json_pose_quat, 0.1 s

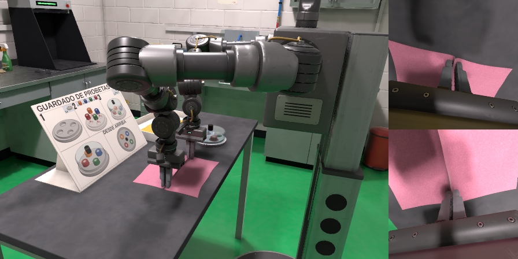R 405 -18 14, 0 0 -100, 100 -4 0, 2. L 416 208 14, 0 0 -100, 100 -4 0, 7. Base. Camera 91 997 532, 27 -90 -36, -95 -30 3
{"right": {"position": [0.405, -0.018, 0.014], "rotation": [0.001, -0.722, -0.692, -0.002], "gripper": 0.002}, "left": {"position": [0.416, 0.208, 0.014], "rotation": [0.000, 0.721, 0.693, 0.001], "gripper": 0.007}, "base": [0.000, 0.000, 0.000]}

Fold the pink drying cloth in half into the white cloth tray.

{"right": {"position": [0.406, -0.019, 0.014], "rotation": [0.000, -0.722, -0.692, -0.001]}, "left": {"position": [0.417, 0.209, 0.013], "gripper": 0.002}}
